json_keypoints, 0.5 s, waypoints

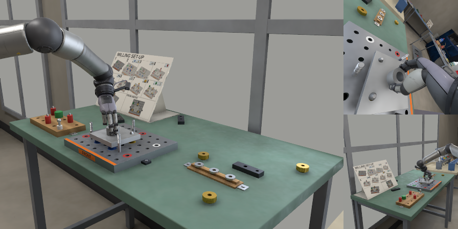R 407 -442 72, 3 -3 -100, -71 -70 0, 35, tips 12 15 105, 19 63 105, 5 64 106, -9 36 47. Base. Camera -369 -1129 421, 83 49 -28, 51 -86 0
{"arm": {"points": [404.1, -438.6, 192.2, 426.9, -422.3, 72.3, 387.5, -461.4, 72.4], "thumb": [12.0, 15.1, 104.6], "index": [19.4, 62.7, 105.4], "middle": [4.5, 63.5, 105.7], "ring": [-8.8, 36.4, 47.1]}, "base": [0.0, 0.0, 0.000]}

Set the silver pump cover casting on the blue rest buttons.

{"arm": {"points": [403.9, -438.2, 191.7, 433.5, -415.2, 71.8, 380.7, -467.7, 71.8], "thumb": [12.1, 4.9, 103.7], "index": [19.6, 72.6, 105.5], "middle": [4.3, 75.9, 104.8], "ring": [-8.8, 35.4, 51.1]}, "base": [0.7, -0.6, 0.000]}
